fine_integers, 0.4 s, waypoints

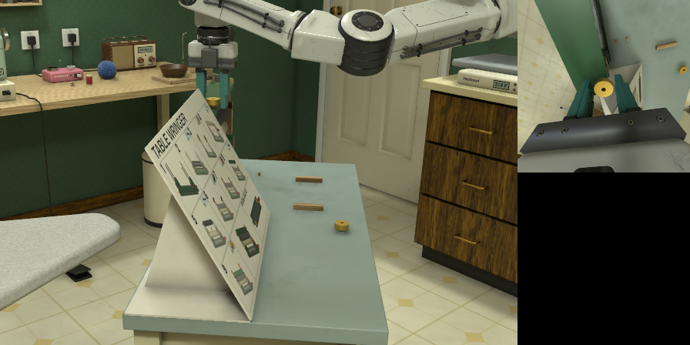R 854 314 226, 0 0 -100, -91 -42 0, 37. Base. Camera 76 1376 517, 50 -80 -32, -84 -53 2
85410,31412,22567,26501,-16870,59,3681,0,0,0

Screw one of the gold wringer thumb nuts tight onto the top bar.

85396,31400,22588,30590,-7151,63,3681,3,-7,-3
